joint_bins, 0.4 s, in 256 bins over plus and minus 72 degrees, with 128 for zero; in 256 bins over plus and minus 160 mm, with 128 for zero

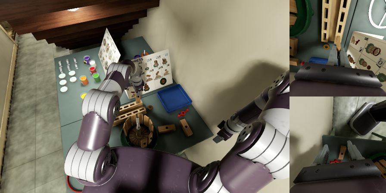R joints 29 35 27 111 0 8 -81, 339 -342 215, 0 0 -100, -78 63 1, 60. L joints -2 63 26 49 -1 42 -53, 572 172 168, 1 1 -100, 82 57 1, 11. Torso joints 885. Base. Camera 15 13 970, 55 11 -83, 19 -98 0

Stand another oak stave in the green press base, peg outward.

128 128 128 128 128 128 128 161 130 107 135 144 128 127 126 0 128 128 128 128
